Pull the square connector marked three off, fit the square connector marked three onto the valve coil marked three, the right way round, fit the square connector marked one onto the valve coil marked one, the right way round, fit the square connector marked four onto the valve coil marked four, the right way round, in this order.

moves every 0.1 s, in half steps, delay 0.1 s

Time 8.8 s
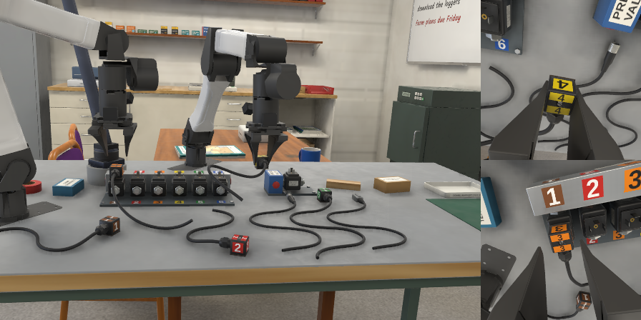C513 R434558498499600499599501511041 L518559499501600498599500512027

R500502500
R500504500
R502516496
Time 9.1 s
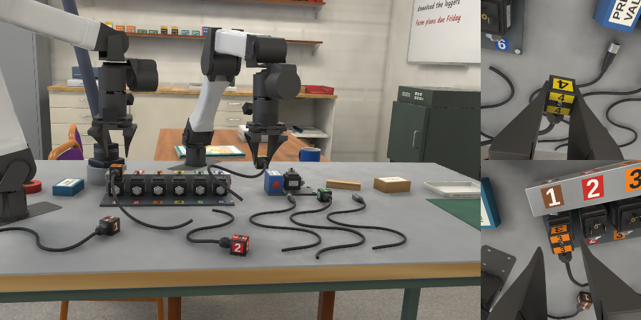C513 R434558498499600499599501511041 L518559499501600498599500512027

R501530492497502500500
R500540493
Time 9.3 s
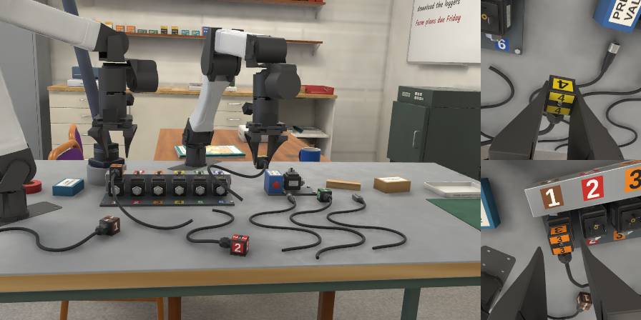C513 R434559498499600499599501511041 L518559499501600498599500512027

R501542494
R502536496
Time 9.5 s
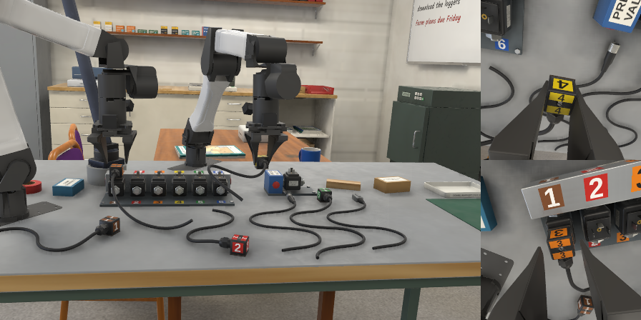C513 R434563497499600498599501510041 L518559499501600498599500512027

R499530496
hold
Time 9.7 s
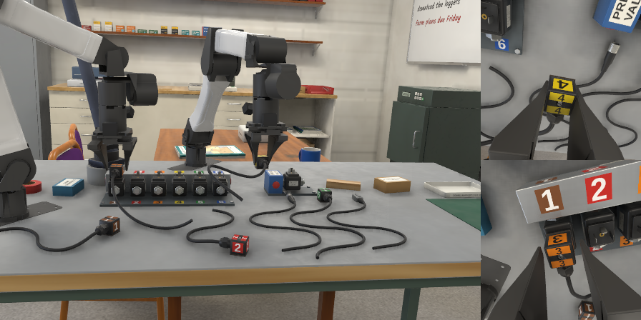C513 R434566497499600498600501510041 L518559499501600498599500512027

R499510498
hold
